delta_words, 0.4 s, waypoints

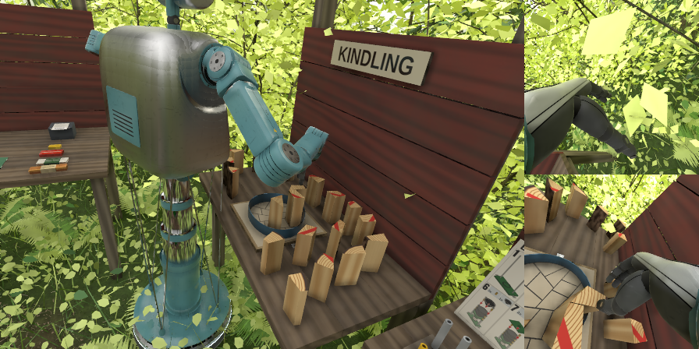R 192 509 977, 1 100 -3, 7 3 100, 38, tips 15 20 125, 22 73 125, 4 73 126. L -428 453 1564, 0 100 0, -21 0 -98, 96, tips 15 12 123, 21 -106 124, 4 -106 125. Base. Camera 1487, 4 46 89, 100 -8 0

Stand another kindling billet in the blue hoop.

R right 24 down 1 away 30 tipaway 1 cw 37 close 1t500500500i500500500m500500500 L away 1 B499500500
